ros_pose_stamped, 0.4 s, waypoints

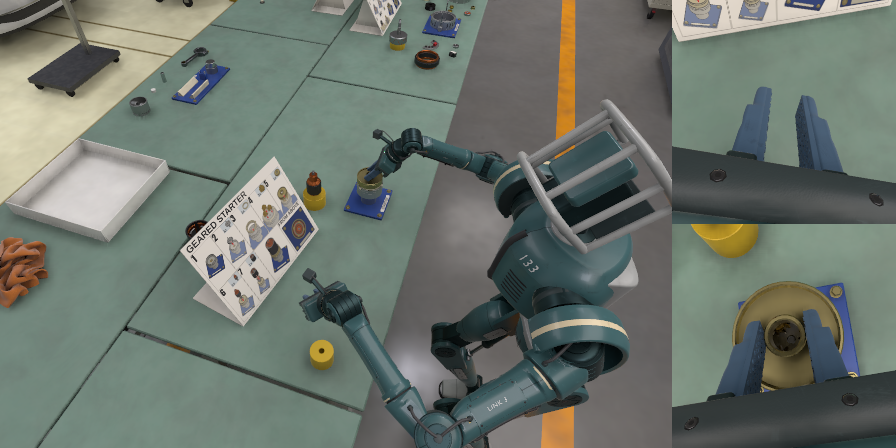R 459 -483 138, 57 -13 -81, -22 -98 1, 31. L 590 40 183, 43 -55 -71, -78 -62 1, 21. Base. Camera 474 646 1171, 6 -65 -75, -100 -9 0
right_pose: {position: {x: 0.4595, y: -0.4834, z: 0.1384}, orientation: {x: 0.946, y: -0.103, z: 0.305, w: 0.038}}
right_gripper: {position: 0.0314}
left_pose: {position: {x: 0.5900, y: 0.0396, z: 0.1830}, orientation: {x: 0.835, y: -0.400, z: 0.338, w: 0.170}}
left_gripper: {position: 0.0215}
base: {forward: 0.0000, left: 0.0000, turn_left: 0.000}

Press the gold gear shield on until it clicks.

right_pose: {position: {x: 0.4587, y: -0.4840, z: 0.1217}, orientation: {x: 0.946, y: -0.102, z: 0.305, w: 0.038}}
right_gripper: {position: 0.0002}
left_pose: {position: {x: 0.5897, y: 0.0402, z: 0.1831}, orientation: {x: 0.834, y: -0.398, z: 0.341, w: 0.171}}
base: {forward: 0.0000, left: -0.0003, turn_left: 0.000}
